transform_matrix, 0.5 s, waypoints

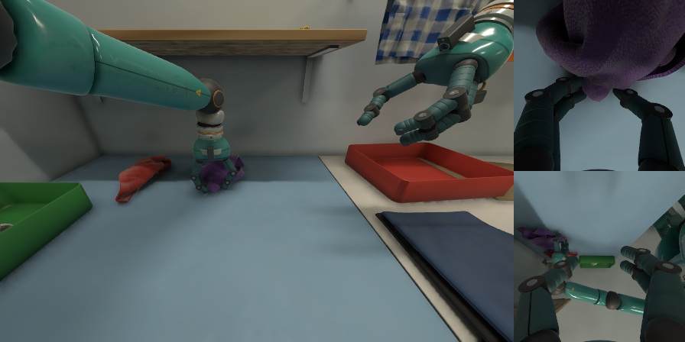R 462 -197 228, -12 69 -72, -98 -17 0, 59, tips 0 -39 145, 12 38 147, -12 38 147. L 609 120 18, 3 5 -100, 17 -98 -5, 38, tips 0 28 145, 12 -28 146, -12 -26 147. Base. Head 0 29. Camera 199 0 289, 88 0 -48, 0 -100 0
right matrix: 0.125 -0.985 -0.121 0.462 -0.704 -0.174 0.688 -0.197 -0.699 -0.001 -0.715 0.228; gripper: 0.059; thumb: 0.000 -0.039 0.145; index: 0.012 0.038 0.147; middle: -0.012 0.038 0.147
left matrix: 0.985 0.172 0.031 0.609 0.170 -0.984 0.055 0.120 0.040 -0.048 -0.998 0.018; gripper: 0.038; thumb: 0.000 0.028 0.145; index: 0.012 -0.028 0.146; middle: -0.012 -0.026 0.147
base: 0.000 0.000 0.000
head: -0.001 0.501

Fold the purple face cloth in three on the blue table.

right matrix: 0.126 -0.985 -0.120 0.462 -0.704 -0.174 0.688 -0.196 -0.699 -0.002 -0.715 0.229; gripper: 0.060
left matrix: 0.985 0.171 0.024 0.608 0.169 -0.983 0.070 0.123 0.036 -0.065 -0.997 0.016; gripper: 0.022; thumb: 0.000 0.020 0.145; index: 0.012 -0.021 0.146; middle: -0.012 -0.016 0.147
head: 0.000 0.502
